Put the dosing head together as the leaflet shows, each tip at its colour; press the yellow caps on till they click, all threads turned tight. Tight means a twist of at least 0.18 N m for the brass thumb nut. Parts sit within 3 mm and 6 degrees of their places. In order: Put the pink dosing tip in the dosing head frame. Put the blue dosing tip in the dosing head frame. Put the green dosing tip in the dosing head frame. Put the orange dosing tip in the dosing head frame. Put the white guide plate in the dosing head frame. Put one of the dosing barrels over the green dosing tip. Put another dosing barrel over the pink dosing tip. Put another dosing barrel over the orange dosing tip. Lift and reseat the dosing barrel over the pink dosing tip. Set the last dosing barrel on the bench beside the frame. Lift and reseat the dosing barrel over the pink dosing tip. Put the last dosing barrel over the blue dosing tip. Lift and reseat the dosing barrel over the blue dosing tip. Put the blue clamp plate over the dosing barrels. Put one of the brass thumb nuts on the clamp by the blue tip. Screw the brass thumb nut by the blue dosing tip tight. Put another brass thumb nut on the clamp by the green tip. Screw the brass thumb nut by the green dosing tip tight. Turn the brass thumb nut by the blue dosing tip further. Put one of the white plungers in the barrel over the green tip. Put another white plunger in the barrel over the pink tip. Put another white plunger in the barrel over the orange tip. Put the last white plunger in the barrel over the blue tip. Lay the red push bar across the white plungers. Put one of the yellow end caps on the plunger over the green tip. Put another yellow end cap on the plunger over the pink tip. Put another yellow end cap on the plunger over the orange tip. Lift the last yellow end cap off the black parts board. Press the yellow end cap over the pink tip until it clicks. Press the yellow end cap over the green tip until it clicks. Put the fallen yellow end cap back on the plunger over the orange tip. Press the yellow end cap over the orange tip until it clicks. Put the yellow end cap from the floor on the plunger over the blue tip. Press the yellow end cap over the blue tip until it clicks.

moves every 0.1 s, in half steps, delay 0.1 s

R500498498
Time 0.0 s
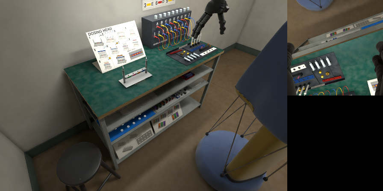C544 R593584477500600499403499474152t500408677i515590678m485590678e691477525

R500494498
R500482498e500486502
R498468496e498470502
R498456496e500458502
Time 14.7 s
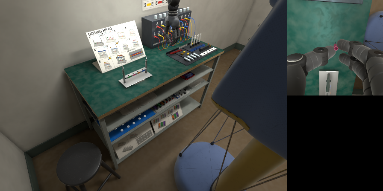C544 R540614513503600499563497422003t500489675i515512676m485519678e634490546

R417484435
R417486435500500500500
R415490435
R415492437500500500500e412504461
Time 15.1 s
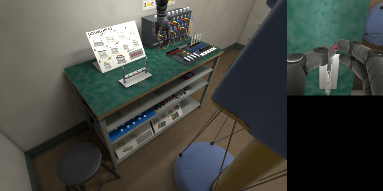C544 R521611499504600499562496422003t500489675i515512676m485519678e613490538

R415496435e414504457
R416498433e412510453
R417504435500500500500e416516453
R419508437e419518451
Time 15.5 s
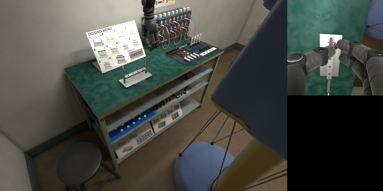C544 R502612485505600498562495422003t500489675i515512676m485519678e593491527

R419518437e417526449
R421528440e421530450
R427542442
R435556448
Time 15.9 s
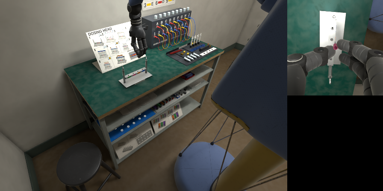C544 R485618472506600498562495422003t500489675i515512676m485519678e575497515

R452570463500500500500
R469576476
R485562487
R496540494
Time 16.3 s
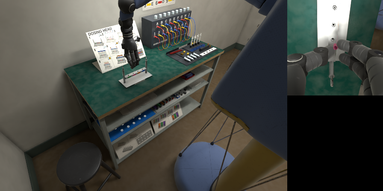C544 R477634466507600498562494422003t500489675i515512676m485519678e565508510

R502518498
R504504498
hold
R500498498
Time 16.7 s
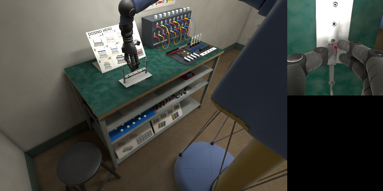C544 R477636466506600498562495422003t500489675i515512676m485519678e564510510

R498500500
R496508500504500502500
R496516498508500502500
R498520496e487508487
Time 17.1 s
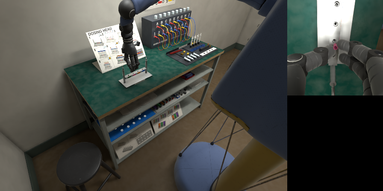C544 R476638466505600501562498422003t500489675i515512676m485519678e563511509

R498522496
R500522498
R502518500
R502512500
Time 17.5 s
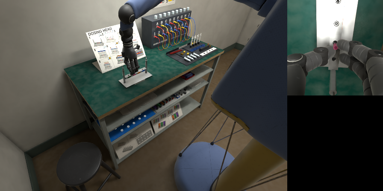C544 R476644466505600501562498422003t500489675i515512676m485519678e562513509

R502506498
hold
hold
hold
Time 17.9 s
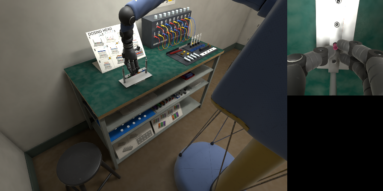C544 R476645466505600501562498422004t500489675i515512676m485519678e562514509

hold
hold
R502498498
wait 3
Rt500501500i500499500
R502496496t500499500i500501500
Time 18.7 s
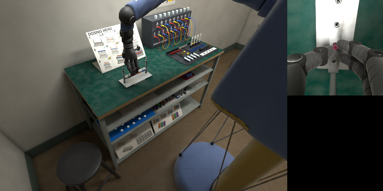C544 R476645466505600501562498422004t500489675i515512676m485519678e562514509

Rt500498500i500502500m500502500
R500492498t500497500i500503500m500504500
R500474500m500502500
R504454500t500495500i500502500m500499500
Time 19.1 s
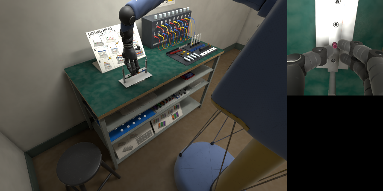C544 R476642466505600501562498422010t500486676i515514676m485521678e563512509

R517434511t500495501i500503501
R535424524i500503501m500498500
R556428539i500503501e560448541
R573444550t500498500i500502501e571458552
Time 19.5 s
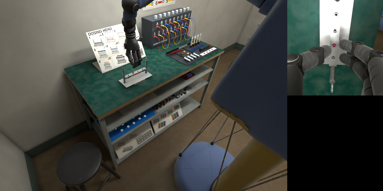C544 R484628471504600502562499422015t500481676i515517677m485519678e572502515

R583456559e581466559
R585468561498500500500t500499500e585474559
R585474561
R587478561
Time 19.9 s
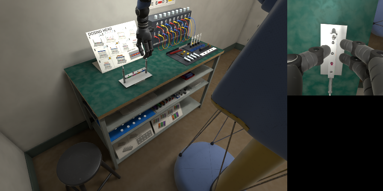C544 R502620485503600501563499422016t500480676i515518678m485519678e592495528

R587482563
R587488563e588488547
R587490561e590488543
R585490561500500500500e592494539
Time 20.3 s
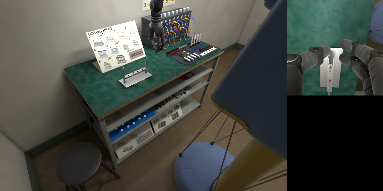C544 R522617500503600501563499422017t500480676i515518678m485519678e613491539

R585492561e594500537
R587496561e596502535
R587498561e598506533
R585498561500500500500e599506527
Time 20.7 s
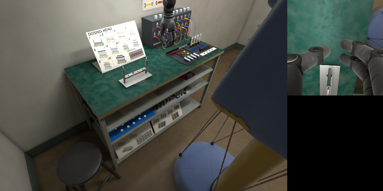C544 R541616514502600500562499422017t500480676i515518678m485519678e635491547

R585500563e599506523
R587500561e603510522
R587502561e597510515
R587504561e601514514
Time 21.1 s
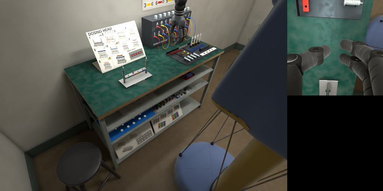C544 R561617529502600500562499422017t500480676i515518678m485519678e658492551

R585506561500500500500e600518509
R585508561e598518505
R587508561
R585510561502500500500
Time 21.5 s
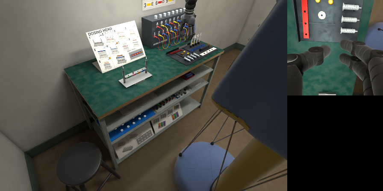C544 R580619543501600500563499422017t500480676i515518678m485519678e681496553

R585512561
R585512559e589526493
R585516561500500500500e587524489
R583518561e583530489
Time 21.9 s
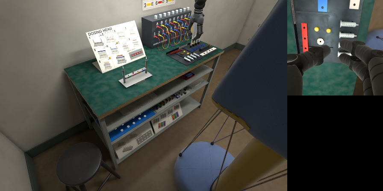C544 R600623557500600500563500422017t500480676i515518678m485519678e702502551

R583520559e577534488
R585524559e575536486
R583528559e569538486
R579534556502500500500e561538485
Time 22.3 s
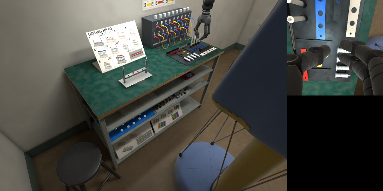C544 R619629571500600499563499422017t500480676i515518678m485519678e719510548

R569542552e549536489
R560548543
R537544524e524544499
R518540509e516546503
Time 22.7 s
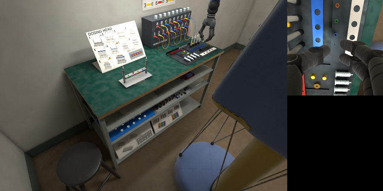C544 R632640581500600500563500422017t500480676i515518678m485519678e728518546

R502520500e504528504
hold
hold
R500496496
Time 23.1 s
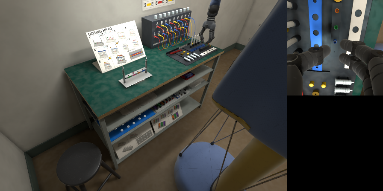C544 R632643581500600500563500422017t500480676i515518678m485519678e728521546

R500500498
R498516498
R498532498
R498536498
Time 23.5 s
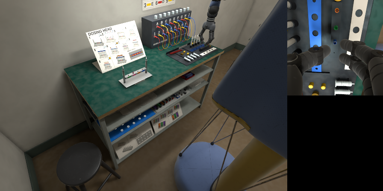C544 R632647581500600500563500422017t500480676i515518678m485519678e727523547

R500532498
R500520496e506528502
R500510496e504530502
hold
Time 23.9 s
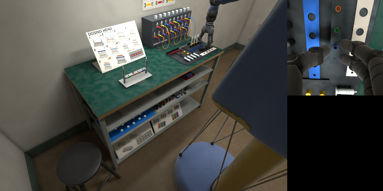C544 R632653581500600500563500422017t500480676i515518678m485519678e727527548

R500498498
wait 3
Rt500502500i500497499
Rt500504499i500496499
hold
Rt500504499i500496498
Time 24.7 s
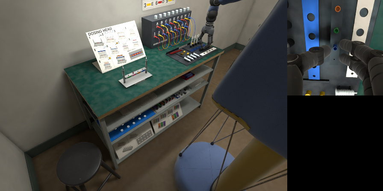C544 R632653581500600500563500422013t500482676i515516677m485519678e727528548

Rt500503499i500496498
Rt500503499i500496498
Rt500503499i500496498
Rt500503500
Ri500496498
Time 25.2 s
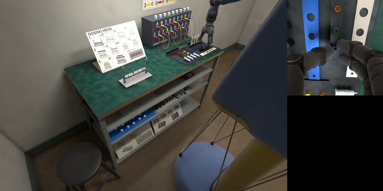C544 R632653581500600500563500422006t500487675i515512675m485519678e727528548

Rt500502500
Rt500503500
hold
hold
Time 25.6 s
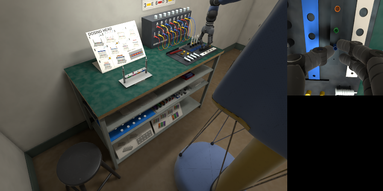C544 R632653581500600500563500422005t500488675i515512675m485519678e727528548

R500492498
R500482498
R498462496i500497499
R498440496
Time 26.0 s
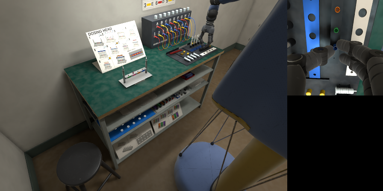C544 R632649581500600500563500422004t500488676i515511675m485519678e728527547

R492418494
R485404487t500502500e500466494
R471402478e486460499
R458408468498500498500e474460505
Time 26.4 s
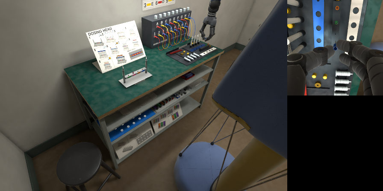C544 R629629579499600501563501422004t500488676i515511675m485519678e729520546

R444418457e462456508
R435424450e446438507
R431434448e440430505
R427442444e434422500
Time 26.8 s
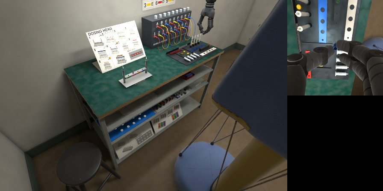C544 R615613569500600500563500422004t500488676i515511675m485519678e718506547

R425452442498500498500e432434502
R423456440e430454506
R419462439e429466508
R419466439e428468506
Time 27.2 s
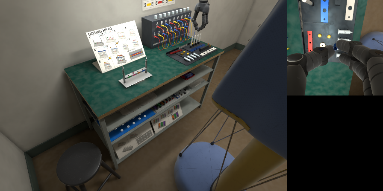C544 R598604557502600500563499422004t500488676i515511675m485519678e702493547

R417470435e422468504
R417474435e416448491
R415476435498500500500e413448487
R417478435e414468493
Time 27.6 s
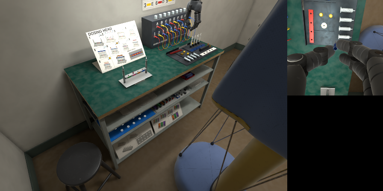C544 R579598543502600499563498422004t500488676i515511675m485519678e682481546

R417482437500502500500e416482497
R415486437e414486495
R415490435498500500500e410492493
R415492435e410494491
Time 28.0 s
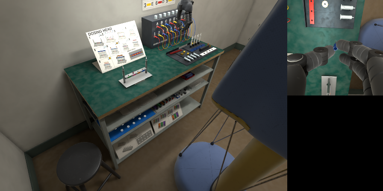C544 R560596529503600499562497422004t500488676i515511675m485519678e661477544

R415496435e410498489
R413498435500500500500e409500487
R415502435e407504483
R415506435e409506481
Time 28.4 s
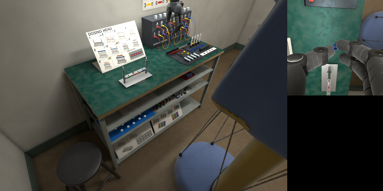C544 R541596515504600499562497422004t500488676i515511675m485519678e639475540

R416510433e407512479
R417514437e409516477
R417518437498500500500e407520475
R417522437e407522473
